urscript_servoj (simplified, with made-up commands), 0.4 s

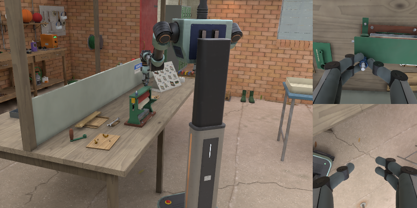R joints 39 4 71 -10 -103 56, 636 -321 320, 13 -22 -97, 47 -84 26, 42, tips 0 -30 145, 12 29 146, -12 28 146. L joints 40 -9 58 -7 -98 -34, 619 159 251, 1 0 -100, -79 62 0, 5, tips 0 12 145, 12 -10 146, -12 -10 146. Torso joints 942. Base. Camera -1497 851 800, 89 -33 -31, -34 -94 3
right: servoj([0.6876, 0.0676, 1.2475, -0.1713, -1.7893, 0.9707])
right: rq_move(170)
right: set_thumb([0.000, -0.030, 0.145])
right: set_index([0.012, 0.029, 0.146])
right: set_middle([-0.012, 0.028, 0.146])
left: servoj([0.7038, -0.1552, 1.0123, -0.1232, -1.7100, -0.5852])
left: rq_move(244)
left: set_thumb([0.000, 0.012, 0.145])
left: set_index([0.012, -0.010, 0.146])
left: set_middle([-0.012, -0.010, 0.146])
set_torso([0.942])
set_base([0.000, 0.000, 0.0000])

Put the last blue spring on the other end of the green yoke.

right: set_middle([-0.012, 0.029, 0.146])
left: rq_move(234)
left: set_thumb([0.000, 0.015, 0.145])
left: set_index([0.012, -0.013, 0.147])
left: set_middle([-0.012, -0.014, 0.147])
set_base([0.000, 0.000, -0.0001])
